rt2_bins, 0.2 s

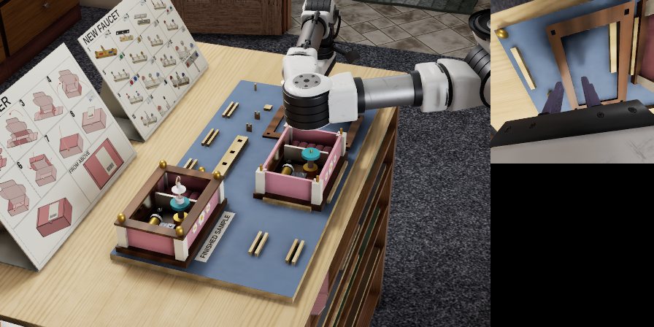R 661 -114 68, -5 -1 -100, -19 98 0, 35. Base. Camera -72 1401 1060, 44 -69 -57, -86 -52 -2

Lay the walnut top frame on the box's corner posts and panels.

0 131 121 120 128 128 128 174 128 128 128
